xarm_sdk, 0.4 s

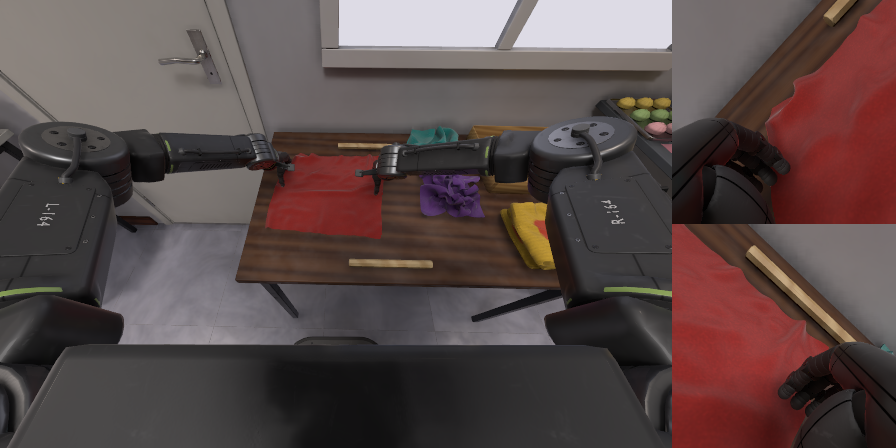R 616 -127 788, -1 1 -100, 100 -7 -1, 58, tips 12 4 104, 17 74 105, 3 75 105, -10 75 102, -23 76 91. L 648 167 791, 0 0 -100, -99 14 0, 58, tips 12 -4 105, 18 -75 105, 3 -75 105, -11 -75 102, -23 -76 91. Base. Head 0 58. Camera 124 0 1333, 53 0 -85, 0 -100 0
right.set_servo_cartesian([616.0, -126.9, 788.3, -179.4, -0.3, 86.2])
right.set_gripper_position(613)
right.move_thumb(12.4, 3.9, 104.3)
right.move_index(17.2, 74.5, 105.4)
right.move_middle(3.2, 74.7, 105.2)
right.move_ring(-10.5, 75.1, 102.0)
right.move_little(-23.4, 76.4, 90.9)
left.set_servo_cartesian([648.4, 167.3, 790.8, -179.9, 0.2, -97.8])
left.set_gripper_position(617)
left.move_thumb(12.5, -3.9, 104.6)
left.move_index(17.7, -74.8, 105.1)
left.move_middle(3.1, -75.1, 105.2)
left.move_ring(-10.7, -75.0, 102.2)
left.move_little(-22.6, -75.8, 91.4)
base.move(0.0, 0.0, 0.0)
head.move(0.1, 57.9)

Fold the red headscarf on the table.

right.set_servo_cartesian([615.9, -128.6, 776.1, -180.2, 0.1, 85.8])
right.set_gripper_position(614)
right.move_thumb(12.5, 4.0, 104.3)
right.move_index(17.1, 74.4, 105.4)
right.move_middle(3.1, 74.8, 105.1)
right.move_ring(-10.5, 75.3, 102.0)
right.move_little(-23.4, 76.6, 90.8)
left.set_servo_cartesian([644.6, 169.4, 776.4, -179.9, 0.2, -97.8])
left.set_gripper_position(618)
left.move_index(17.7, -74.9, 105.1)
left.move_middle(3.1, -75.9, 105.3)
left.move_ring(-10.6, -75.2, 102.2)
left.move_little(-23.4, -75.9, 91.5)
head.move(0.2, 57.8)
